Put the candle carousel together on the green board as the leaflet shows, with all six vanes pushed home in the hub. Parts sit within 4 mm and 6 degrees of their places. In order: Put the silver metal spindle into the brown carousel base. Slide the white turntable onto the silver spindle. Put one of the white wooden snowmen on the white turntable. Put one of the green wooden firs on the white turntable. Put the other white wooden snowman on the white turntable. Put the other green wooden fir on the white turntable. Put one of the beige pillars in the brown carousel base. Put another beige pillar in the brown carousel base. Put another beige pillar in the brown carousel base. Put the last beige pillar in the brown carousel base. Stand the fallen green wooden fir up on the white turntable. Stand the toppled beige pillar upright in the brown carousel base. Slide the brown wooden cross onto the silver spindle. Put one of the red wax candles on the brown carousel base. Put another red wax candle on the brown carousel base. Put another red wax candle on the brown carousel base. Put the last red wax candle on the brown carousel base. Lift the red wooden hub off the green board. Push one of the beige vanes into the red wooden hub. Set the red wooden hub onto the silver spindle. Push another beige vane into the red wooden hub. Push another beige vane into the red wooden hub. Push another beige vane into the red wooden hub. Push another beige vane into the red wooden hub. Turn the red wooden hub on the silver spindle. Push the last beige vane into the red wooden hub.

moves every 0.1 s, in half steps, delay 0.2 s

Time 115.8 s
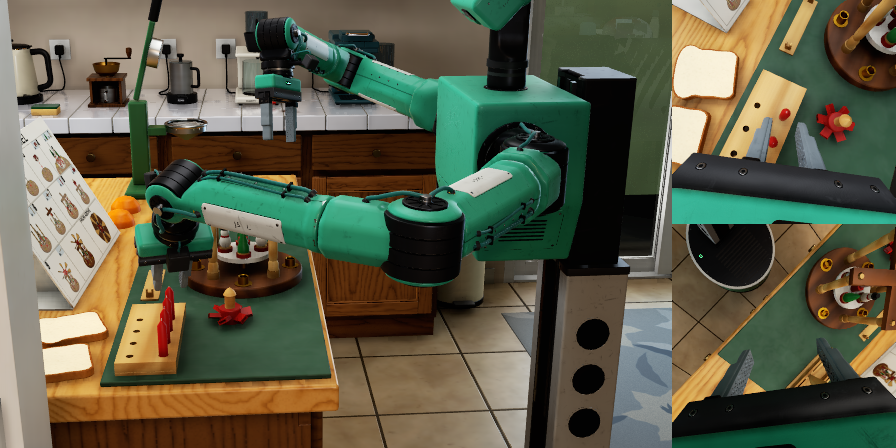C518 R473603714502596471451476416080e508580806 L435633586481584551594500535030e530592518

hold
hold
hold
hold
hold
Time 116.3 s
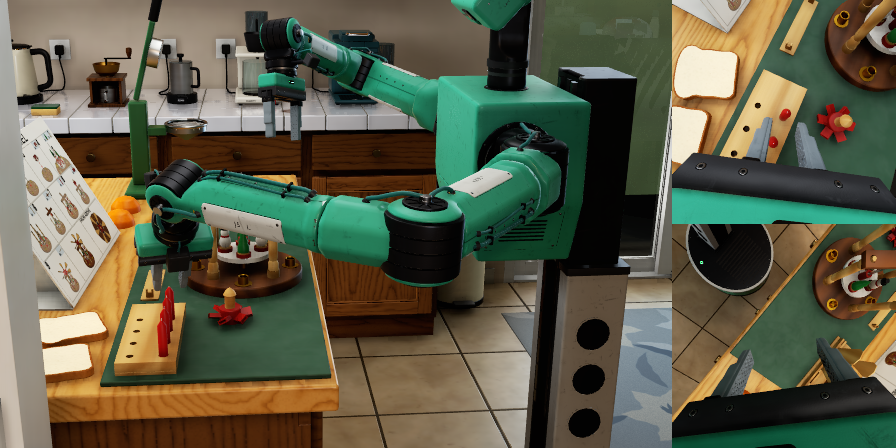C518 R473604720503595470447476419080e517582812 L435633586481584551593500536030e530592518

L504496502
R502498500
hold
hold
L499516510
L496534520
